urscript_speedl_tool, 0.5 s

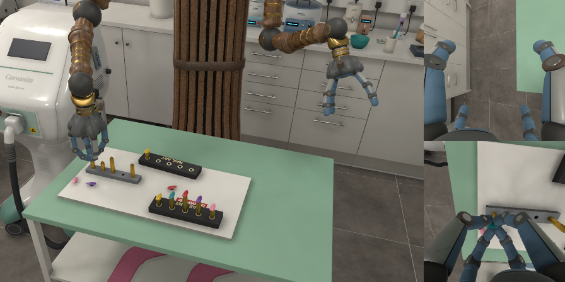R -400 844 1154, 0 100 0, 56 0 -83, 13, tips 0 -18 178, 14 -4 176, -3 15 177, -15 6 176. L 531 643 1234, 25 82 -52, -91 2 -40, 195, tips 0 110 179, 110 0 179, 0 -110 179, -110 0 179. Base. Camera 1721, 2 55 83, 100 -4 0

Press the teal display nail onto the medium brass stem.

speedl(in_tool([-0.001, 0.001, -0.016, 0.00, 0.00, 0.00]), a=5) # right
rq_move(255) # right
set_thumb([0.000, 0.000, 0.000]) # right
set_index([0.000, 0.000, 0.000]) # right
set_middle([0.000, 0.000, 0.000]) # right
set_ring([0.000, 0.000, 0.000]) # right
speedl(in_tool([0.001, 0.003, 0.001, 0.00, 0.00, 0.00]), a=5) # left
rq_move(0) # left
set_thumb([0.000, 0.000, 0.000]) # left
set_index([0.000, 0.000, 0.000]) # left
set_middle([0.000, 0.000, 0.000]) # left
set_ring([0.000, 0.000, 0.000]) # left
set_base([0.000, 0.000, 0.000])
